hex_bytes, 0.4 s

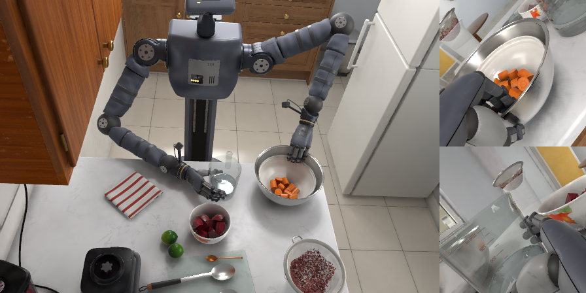R 99 1174 915, 99 13 10, 13 -23 -96, 96, tips 15 -8 124, 20 122 112, 3 113 121, -13 112 118, -28 111 98. L 374 1150 1034, -7 98 -17, 36 18 92, 11, tips 15 -34 124, 21 -60 125, 4 -60 125, -13 -60 121, -28 -56 109. Camera 1235, 6 73 68, 100 -8 0

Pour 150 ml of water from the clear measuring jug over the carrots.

8008008008008008000238008008008008008008008008007FF7EA805800800800800800800800800800FFF80E7FA7FA800800800800800800800800800800800800
